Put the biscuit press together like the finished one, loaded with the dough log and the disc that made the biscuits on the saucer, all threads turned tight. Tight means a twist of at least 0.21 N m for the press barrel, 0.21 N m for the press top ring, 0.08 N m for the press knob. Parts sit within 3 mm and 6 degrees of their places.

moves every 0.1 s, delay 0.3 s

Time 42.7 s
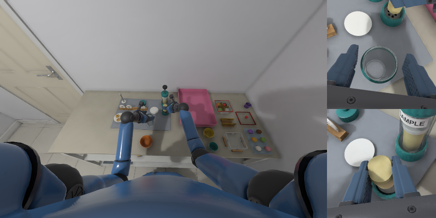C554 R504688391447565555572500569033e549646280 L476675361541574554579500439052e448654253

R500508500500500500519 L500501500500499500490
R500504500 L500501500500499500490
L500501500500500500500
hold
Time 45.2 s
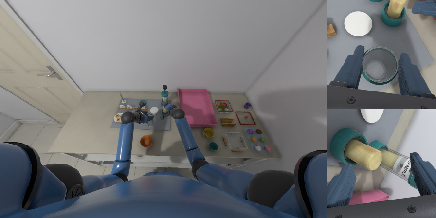C554 R506680386469561573430434525084e548651266 L476675361541573554580500439052e448654253

R499499497517476456500
R499499497516476455500
R499500497514477453500
R499501497513478452500
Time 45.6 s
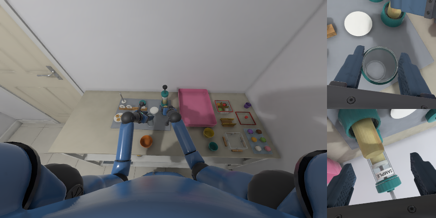C554 R505680384479555581403502474084e548652263 L476675361541573554580500439052e448654253

R499501497512479453500
R498502497510479452500
R499504497509480451500 L500500500
R499506497508481450500 L500496500
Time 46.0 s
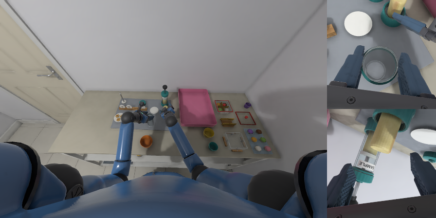C554 R505680383489549586445569453084e547652261 L476675361541573554580500439052e448654253

R499508497507482450500 L500489500
R499511497505483450500 L500478501
R499514496503484449500 L500468505
R500519496501485449500 L500462515500498500500
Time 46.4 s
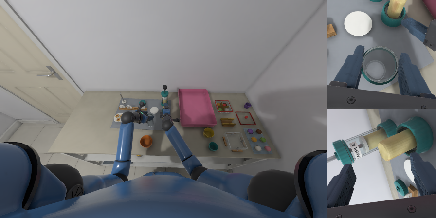C554 R504682382497544590513589457084e546652260 L476674361541573554580500439052e448654253

R500522497500487450500 L500460524500497500500
R500521498499489455500 L505462530500497500500
R499517498498491462500 L511468531500498500500
R500512498498494474500 L523478531
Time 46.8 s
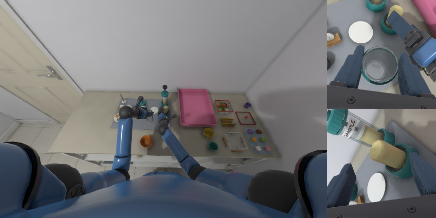C554 R504691380509538592586543474084e543652262 L476657368540573555581500442052e449652265

R500507498499496485500 L536487529
R500503499500498493500 L544496526501502500500
L546503523501503500500
L541506519
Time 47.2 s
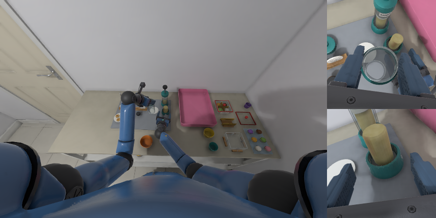C554 R504696379515535593598504482084e541651264 L483648379538574556582500443052e453647282

L533505515500502500500
L523503509
L513502505
R500499499 L505501502
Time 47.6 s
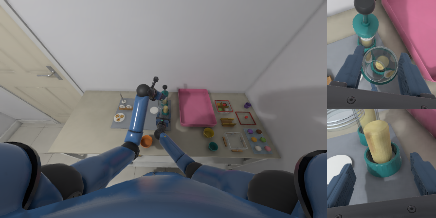C554 R504697379516534593599500483084e540651264 L503649390540574554580501440052e460642290

hold
L500500499
hold
hold
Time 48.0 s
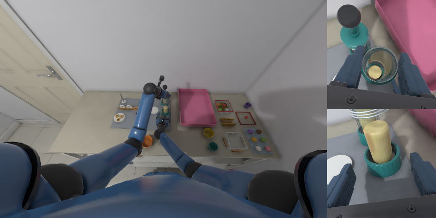C554 R504696379516534593599500483084e540651264 L507650392541574554580501440052e462641291

R501501503 L500506499500501499500
R502503508 L500513498
R503505514 L500521499
R503507518499500499500 L500528500
R503507520 L500530500
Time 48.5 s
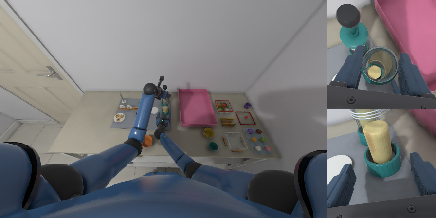C554 R504697380516534593599500483084e540650266 L507652391542573554579500439052e461642290

R504507520 L500527499
R503506515 L500519499
R502503509 L500513499
R500501504 L500508499
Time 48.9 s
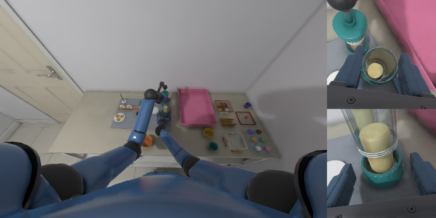C554 R506701389516535592599499483084e536647274 L507665391542573554579500439052e460644286

L500506499
L500503500
hold
hold
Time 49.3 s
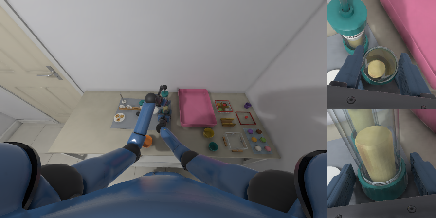C554 R506701392516535592599499483084e535645277 L507669391542573554579500439052e460645285

R500500500500500500460
R500500500500500500460
R500500500500500500460
R500500500500500500460
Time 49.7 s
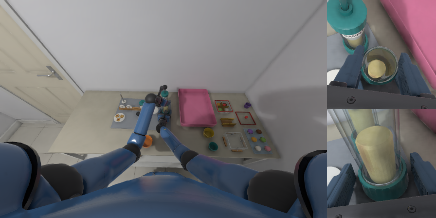C554 R506701392516535592599499483084e535645277 L507670391542573554579500439052e460645285

R500500500500500500490
R500500500500500501490
R500500500500500501490
hold
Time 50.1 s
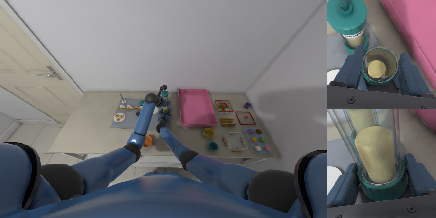C554 R506701392516535592599499483068e535645277 L507670391542573554579500439052e460645285

hold
L500501500500500500500
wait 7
L500501500500500500516
hold
hold
hold
hold
hold
L500500500497500502500
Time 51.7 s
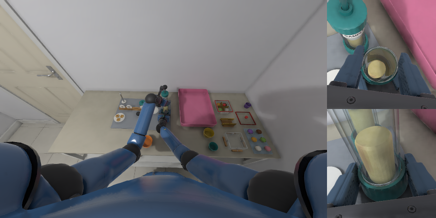C554 R506701392516535592599499483068e535645277 L507670391541573554579500439061e460645285

L500502499489499507500
L500503499482498513500
L499504499476498517500
L498504498473498519500
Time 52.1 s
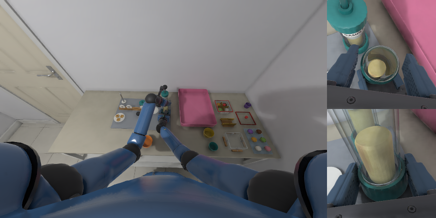C554 R506701392516535593599500483068e535645277 L507670391539577551579500439068e461643289

L498502497474498519500
R500500500 L498500497478498517500
L498499497484498512460
L498500498492499506460
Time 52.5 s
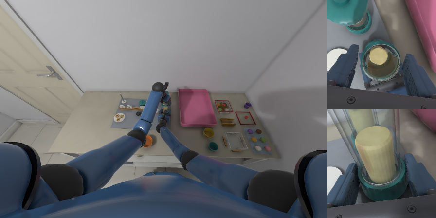C554 R506701392516535592599500483068e535645277 L507672390515597519581499442068e471626308

L499500499498500502460
hold
L500500500500500500460
L500500500500500500490
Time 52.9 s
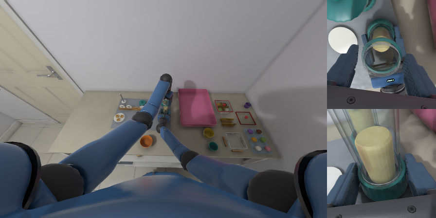C554 R506701392516535592599500483068e535645277 L506672390500600500583500444057e476616315

L500500500500505500490
L500500500500515500490
L500500500500528500500
L500500500500542500500
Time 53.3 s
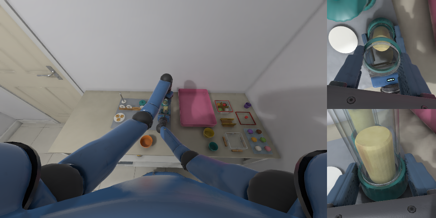C554 R506701392516535592599500483068e535645277 L506672390500600500582500443052e476616316

L500501500500551500500
L500501500501554500500
L500501500501554500500
L500500501501554500500
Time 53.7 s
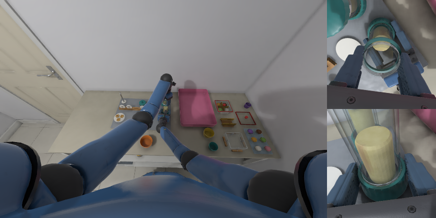C554 R506701392516535592599500483068e535645277 L506672390500600500544500410052e476615316

L500500501501555500500
L500500501501554500500
L500500501501554500500
L500500501501555499500
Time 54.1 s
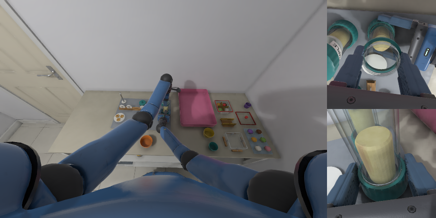C554 R506701392516535592599499483068e535645277 L506672389500600500462500407052e476616316

L500500501501555499500
L500500501501554499500
L501500501501554499500
L501500501501555499500
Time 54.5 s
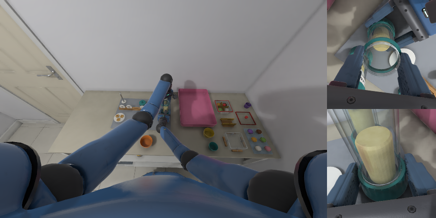C554 R506701392516535592599499483068e535645277 L506673389500600499403500476052e476615316

L501500501501555499500
L501500501501554499500
L501500500501554499500
L501500500500555499500
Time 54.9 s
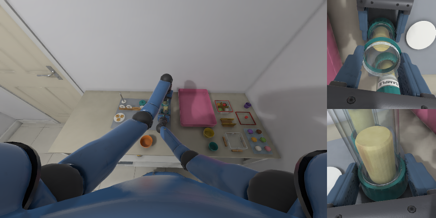C554 R506701392516535592599499483068e535645277 L506673389499600500417500556052e476615316

L501500500500555499500
L501501500500554499500
L501501500500554499500
L501501500500555499500
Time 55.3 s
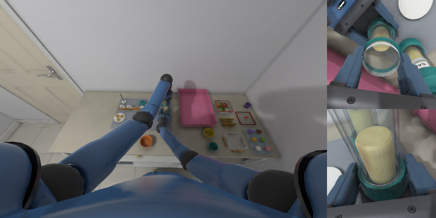C554 R506701392516535592599499483068e535645277 L506673390499600500486500599052e476615315

L501501500500555499500
L500501500500554499500
L500501500500554499500
L500501499500554499500
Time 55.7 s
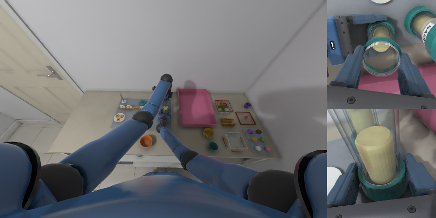C554 R506701392516535593599500483068e535645277 L506673390500600500556500583052e476615316

L500500499500550500500
L500500500500540500500
L500500500500527500516
L500500500500513500500
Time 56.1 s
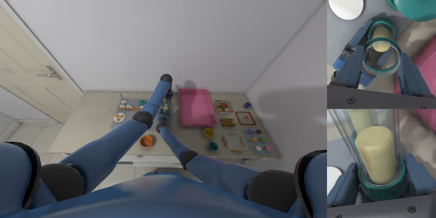C554 R506701392516535593599499483068e535645277 L506673390500600500600500507052e476616315

hold
hold
L500500500
hold
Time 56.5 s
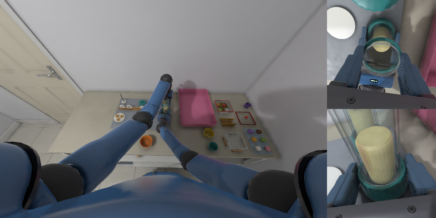C554 R506701392516535592599500483068e535645277 L506673390500600500598500482060e476616315

L500500500500496500500
L500500500500486500500
L500499500500473500500
L500499500500460500500
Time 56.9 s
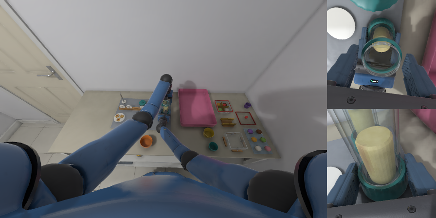C554 R506701392516535593599500483068e535645277 L506673390500600500599500484068e476616315

L500500500500451500500
L500500500500448499500
L500500500500448499500
L500500500500448500500
